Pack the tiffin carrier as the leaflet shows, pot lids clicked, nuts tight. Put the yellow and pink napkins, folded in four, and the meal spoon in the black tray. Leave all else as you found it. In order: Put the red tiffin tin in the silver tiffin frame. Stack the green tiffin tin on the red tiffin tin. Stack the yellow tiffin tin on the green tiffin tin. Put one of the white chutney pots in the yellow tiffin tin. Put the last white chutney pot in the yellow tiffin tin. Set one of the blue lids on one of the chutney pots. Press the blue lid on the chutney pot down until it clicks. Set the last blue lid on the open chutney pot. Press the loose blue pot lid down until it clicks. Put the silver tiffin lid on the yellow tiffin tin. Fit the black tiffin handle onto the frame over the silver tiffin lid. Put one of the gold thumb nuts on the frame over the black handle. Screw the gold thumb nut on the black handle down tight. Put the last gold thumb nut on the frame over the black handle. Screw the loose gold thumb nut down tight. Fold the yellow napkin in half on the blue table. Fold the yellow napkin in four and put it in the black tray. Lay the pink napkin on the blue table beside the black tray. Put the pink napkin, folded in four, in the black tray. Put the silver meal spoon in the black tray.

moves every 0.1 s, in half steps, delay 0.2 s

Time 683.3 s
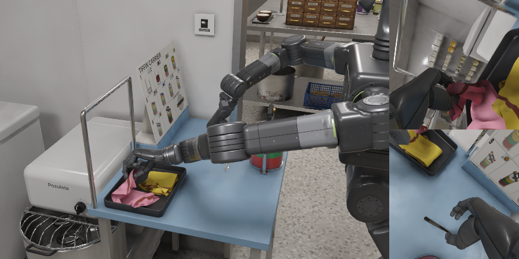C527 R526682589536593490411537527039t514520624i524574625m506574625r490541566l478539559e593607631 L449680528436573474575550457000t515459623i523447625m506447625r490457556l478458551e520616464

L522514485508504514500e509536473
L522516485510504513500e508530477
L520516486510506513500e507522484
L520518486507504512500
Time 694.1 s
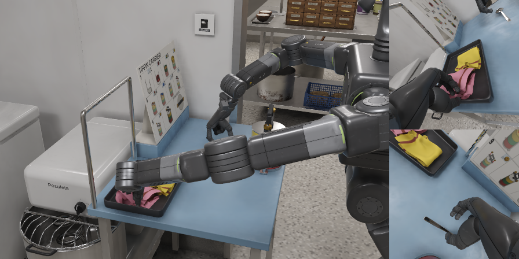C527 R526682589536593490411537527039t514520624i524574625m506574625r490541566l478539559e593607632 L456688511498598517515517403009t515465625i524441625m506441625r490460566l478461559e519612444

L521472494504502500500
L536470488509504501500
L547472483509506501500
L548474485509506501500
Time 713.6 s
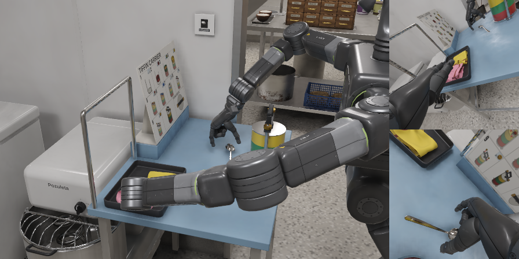C527 R528687598527596501406526523056t515498625i516594626m506543574r490540566l479539559e595596633 L467677478498598521510521403030t556396574i527356597m504347602r482355598l460377585e529603410

R504504500500496500500t499501500i499498500m500500501r500500499l499500500
R504504500t499503500i499496499l500500501
R504504500502496499500t500501499i500498499r500500501l500500501
R506502500503496501500t500505498i500496495
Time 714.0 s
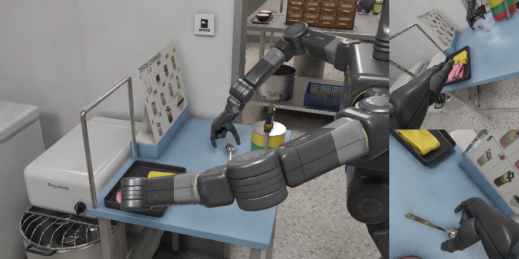C527 R529688598527596502406526521052t515500625i515591626m506543574r490540565l478539559e595597633 L467677478498598521510521403030t556396574i527356597m504347602r482355598l460377585e529603410

R506502500503496501500t500505496i500495492
R507504502t500505494i500495492
R504504500500496500500t500504493i500496492
R504504500500496500500t500504492i500496492
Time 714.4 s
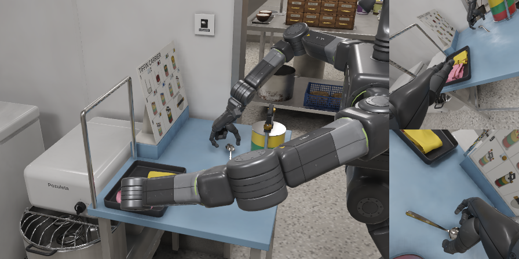C527 R529689598527596504405526519042t515506621i515584618m506543575r490540566l478539560e596597634 L467677478498598521510521403030t556396574i527356597m504347602r482355598l460377585e529603410

R504504500502496499500t500506491i500496494
R507504502502496499500t500506492i501496495
R506502500t501505494i501497497
R506502500500496500500t501504496i501496498
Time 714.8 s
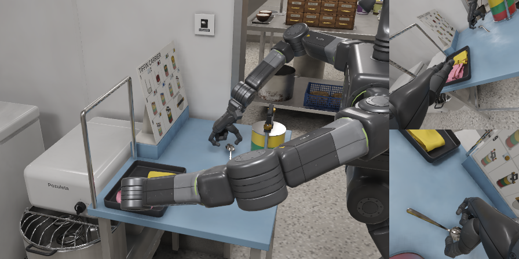C527 R530690598527596505405526516033t515513611i515579610m506543575r490540566l478539560e596598634 L467677478498598521510521403030t556396574i527356597m504347602r482355598l460377585e529603410

R504504500t501504497i501496499
R504504500502496499500t500504499i500495500
R504504500503496501500t500505500i500496500
R506502500503496501500i500495500
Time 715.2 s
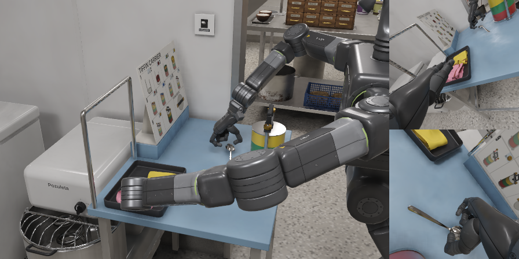C527 R531692599527596506405526514025t516518606i517574607m506543575r490540566l478539560e596598634 L467677478498598521510521403030t556396574i527356597m504347602r482355598l460377585e529603410

R506504500500496500500t501503500
R504504500500496500500t501507500i500495500
R504504500t501502500i501496500
R506502500502498499500t501503500i501495500
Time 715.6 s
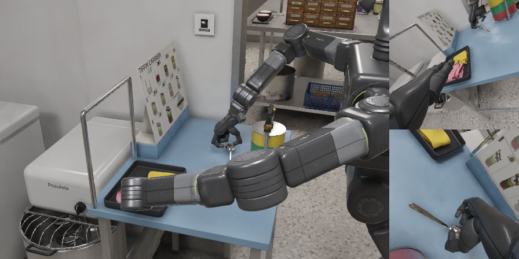C527 R532693599527596508404526511018t517523607i517569608m506543575r490540566l478539560e596599634 L467677478498598521510521403030t556396574i527356597m504347602r482355598l460377585e529603410

R506502500502496499500t500502500
R504502500t500503500i500496500
R503500501500498500500t500503500i500498500
R503500501t500503500
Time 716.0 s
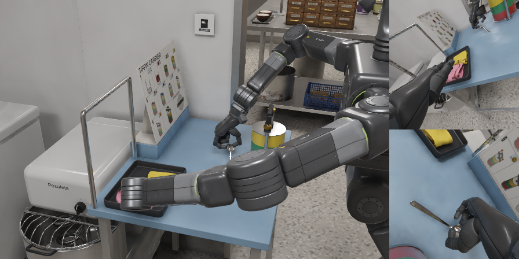C527 R532694599527596509404526510011t517527607i518564608m506543575r490540566l478539560e596599634 L467677478498598521510521403030t556396574i527356597m504347602r482355598l460377585e529603410

Rt500500499i500498499
Rt500502498i500496498m500500498r500500498l501500498
Rt500499500i500499500m500501500r500500499l501500500
Rt500502500i500498500m500500499l500500499
Rt500501501i499501501m500500501r500500501l500500501
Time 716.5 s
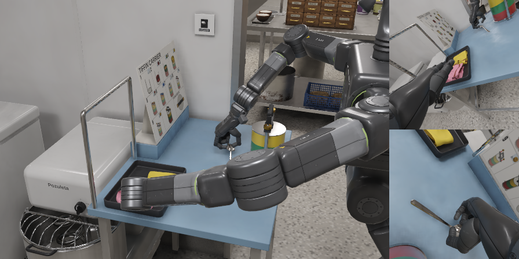C527 R532694599527596509404526509007t517530606i518561607m506543573r490540565l479539559e596599634 L467677478498598521510521403030t556396574i527356597m504347602r482355598l460377585e529603410

R504504500i500501500
R504510500
R507518502497500499500
R508522503
R509524505496502500500
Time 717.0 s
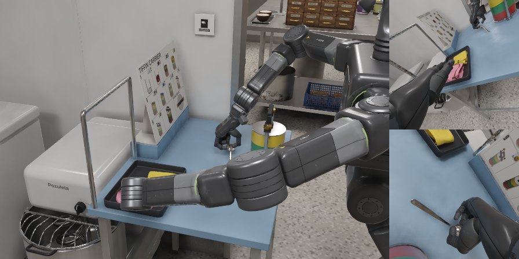C527 R533695599527596509404526509007t517531607i518563607m506543574r490540566l479539560e596600634 L467677478498598521510521403030t556396574i527356597m504347602r482355598l460377585e529603410

R506522504
R499514503
R490506502499500503500
R486502501500500504500
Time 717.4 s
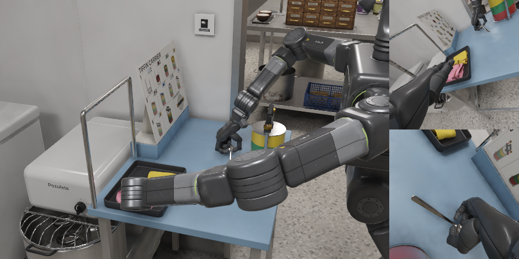C527 R534701600528596507404527509007t517531607i518563607m506543574r490540566l479539560e596603633 L467677478498598521510521403030t556396574i527356597m504347602r482355598l460377585e529603410

R484500502500500506500
R482498503500500506500
R482498503500500506500
R481498501
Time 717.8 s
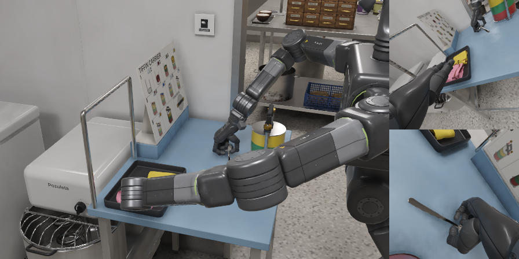C527 R530701600525597506403524509007t517531607i518563607m506543574r490540566l479539560e595604633 L467677478498598521510521403030t556396574i527356597m504347602r482355598l460377585e529603410

R481498501500500506500
R481498501501500508500
R486498501501500508500e495498498
R486498501501500508500
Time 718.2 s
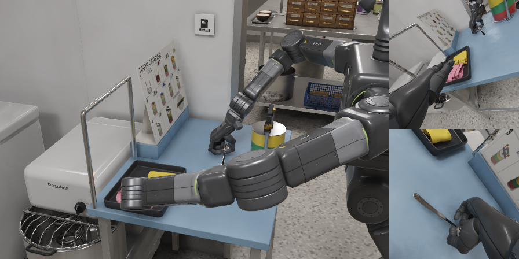C527 R526701601521598507402520509007t517531607i518563607m506543574r490540566l479539560e594605632 L467677478498598521510521403030t556396574i527356597m504347602r482355598l460377585e529603410

R486498501502500510500
R484498502502500510500
R484498502500500511500
R484498502500500511500
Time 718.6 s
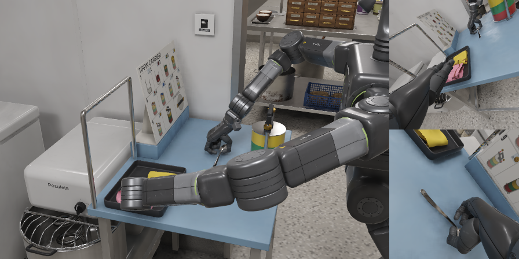C527 R522702601515599508401514509007t517531607i518563607m506543574r490540566l479539560e593605632 L467677478498598521510521403030t556396574i527356597m504347602r482355598l460377585e529603410

R484498502501500508500
R486498501501500508500
R487498501501500508500
R492498501
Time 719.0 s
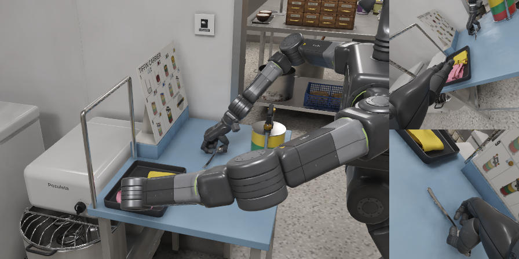C527 R518701601508599508401507509007t517531607i518563607m506543574r490540566l479539560e593607631 L467677478498598521510521403030t556396574i527356597m504347602r482355598l460377585e529603410

R494498500500500504500
hold
R501498502
hold
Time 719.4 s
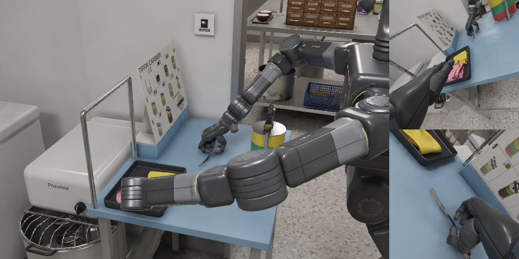C527 R516702601504600508401504509007t517531607i518563607m506543574r490540566l479539560e593608631 L467677478498598521510521403030t556396574i527356597m504347602r482355598l460377585e529603410

hold
R502498499
R502498499500504500500
R504498499500508500500
R508498499499514498500
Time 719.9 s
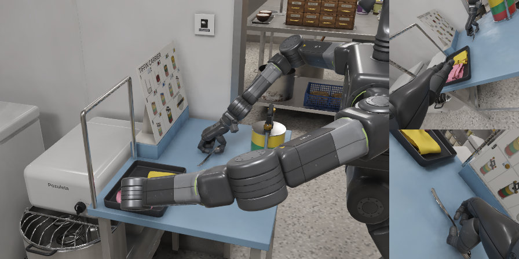C527 R516702602504600508401503510007t517531607i518563607m506543574r490540566l479539560e593608631 L467677478498598521510521403030t556396574i527356597m504347602r482355598l460377585e529603410

R511498500499520498500
R511498500501524497500
R510498498501526497500
R508498499499524498500
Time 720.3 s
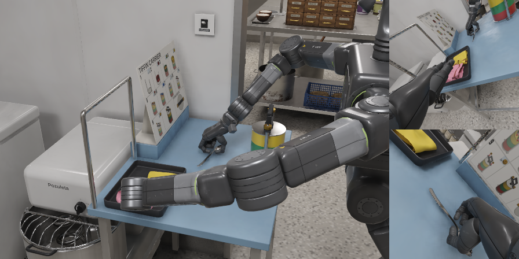C527 R517702602506600507402505521007t517531607i518563607m506543574r490540566l479539560e593609631 L467677478498598521510521403030t556396574i527356597m504347602r482355598l460377585e529603410

R509498501499520498500
R507498502499516498500
R506498500499512498500
R504498500499508498500
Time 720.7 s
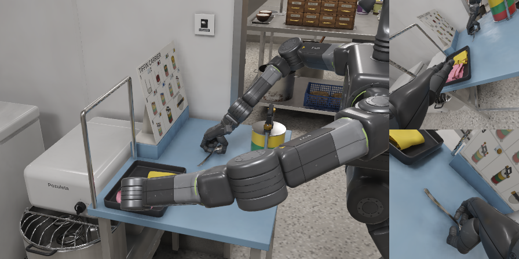C527 R519701601509599506407506537007t517531607i518563607m506543574r490540566l479539560e592610630 L467677478498598521510521403030t556396574i527356597m504347602r482355598l460377585e529603410

hold
hold
hold
hold
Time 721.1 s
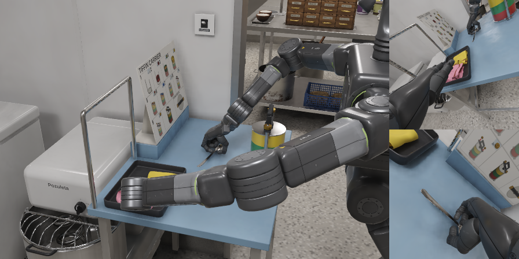C527 R519701601510599505409507541007t517531607i518563607m506543574r490540566l479539560e592611630 L467677478498598521510521403030t556396574i527356597m504347602r482355598l460377585e529603410

hold
hold
hold
hold
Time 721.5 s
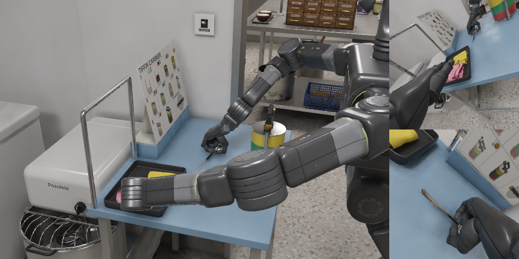C527 R519701601510599505409507541007t517531607i518563607m506543574r490540566l479539560e592611630 L467677478498598521510521403030t556396574i527356597m504347602r482355598l460377585e529603410

R498498501499510498500
R497498503499518498500
R498498501499516498500
hold
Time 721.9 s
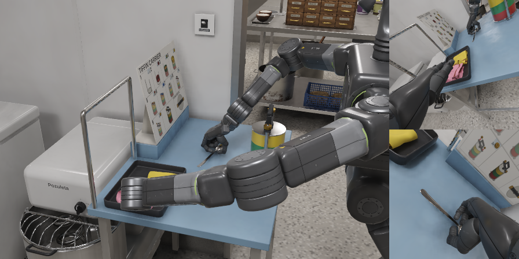C527 R519701602511599504411508545007t517531607i518563607m506543574r490540566l479539560e590611629 L467677478498598521510521403030t556396574i527356597m504347602r482355598l460377585e529603410

hold
hold
Rt500505500i500495501
hold
Ri500495500
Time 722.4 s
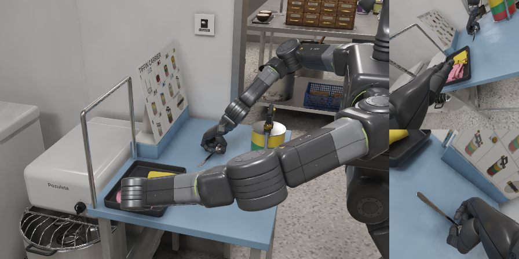C527 R518701602512599503413509549006t517531607i518563607m506543574r490540566l479539560e590611629 L467677478498598521510521403030t556396574i527356597m504347602r482355598l460377585e529603410

Ri501494500
Rt500501500i501494500
Rt500501500i501494500
Rt500498499i500499498
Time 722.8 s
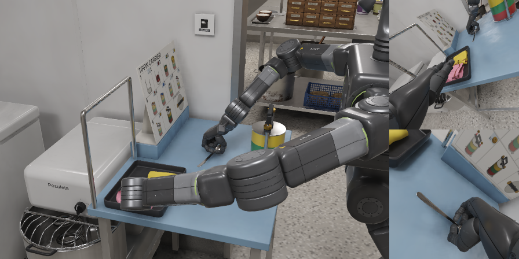C527 R518701602512599503413509549000t517536607i519556609m506543574r490540566l479539560e590611629 L467677478498598521510521403030t556396574i527356597m504347602r482355598l460377585e529603410

Rt501501498i501497497m500500499r500500499l500500499
Rt501504497i501496497m500500497r500500497l501500497
Ri501497499
Rt500505498i500497499m500500497r500500497
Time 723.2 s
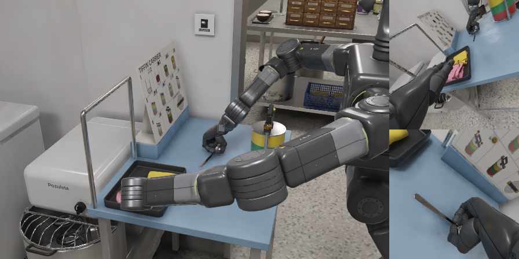C527 R518701602512599503413509549000t518535606i519553607m506543573r490540566l479539559e590611629 L467677478498598521510521403030t556396574i527356597m504347602r482355598l460377585e529603410

Ri500496499m500500497r500500497l501500497
Ri500496498m500500497
Rm500500497r500500497
Rm500500497r500500497l500500498
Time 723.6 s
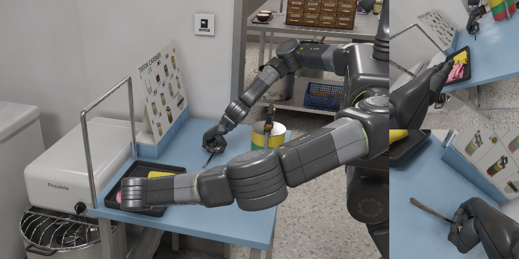C527 R518701602512599503413509549000t517537605i519553608m506543569r490540562l479539556e590611629 L467677478498598521510521403030t556396574i527356597m504347602r482355598l460377585e529603410

hold
R501496502m500500497r500501498l500501498
R501492502
R503488501
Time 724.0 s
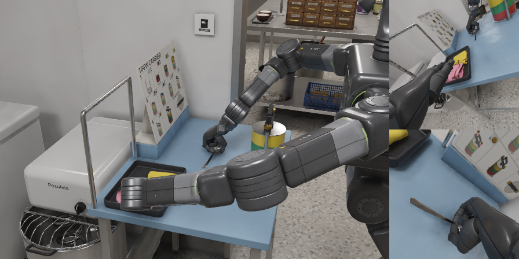C527 R518701602512599503413509549000t517537605i519553608m506543566r491540559l479539553e590611629 L467677478498598521510521403030t556396574i527356597m504347602r482355598l460377585e529603410

R502488499t501503500m500501499r499501499l500501499
R502488499
R502486499
R502486499t500504498m500500501r500501501l500500501
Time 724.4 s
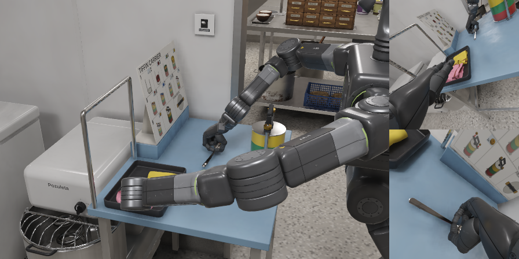C527 R518700602512599503413509549000t518537606i519552607m506544564r490541557l479541552e590610629 L467677478498598521510521403030t556396574i527356597m504347602r482355598l460377585e529603410

R502486499
R502488499
R502488499
Rt501505497i501496499m500501500r500501499l500500499
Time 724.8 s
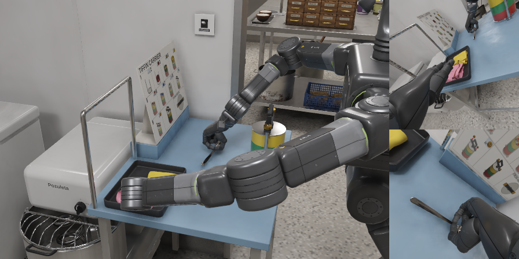C527 R518697602512599503413509549000t518537606i519552607m506544564r490542558l478541553e591609630 L467677478498598521510521403030t556396574i527356597m504347602r482355598l460377585e529603410

R503494501
R503496501m500501499r500501498l500501499
hold
hold
